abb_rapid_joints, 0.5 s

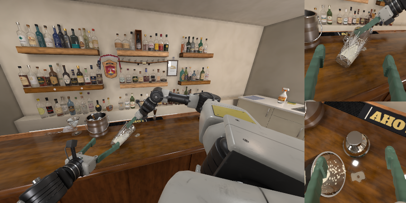R joints 119 84 -95 104 -60 -16 -66, 591 -617 102, 63 -9 -77, -14 -99 1, 124. L joints 70 -5 -60 87 -26 -22 -129, 538 -323 145, 30 -94 -18, -95 -31 0, 124. Torso joints 539. Camera 118 -81 518, 48 -82 -33, -86 -50 0
T_ROB_R: MoveAbsJ [119.3,83.7,-95.1,103.8,-59.7,-15.6,-66.3], vmax, fine, tool0;
T_ROB_R: g_MoveTo 123.8;
T_ROB_L: MoveAbsJ [69.9,-4.8,-60.5,86.6,-25.8,-22.0,-129.1], vmax, fine, tool0;
T_ROB_L: g_MoveTo 124.0;
Set_torso [539.3];

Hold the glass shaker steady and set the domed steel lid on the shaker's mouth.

T_ROB_R: MoveAbsJ [119.3,83.7,-95.1,103.9,-59.9,-15.7,-66.2], vmax, fine, tool0;
T_ROB_R: g_MoveTo 124.0;
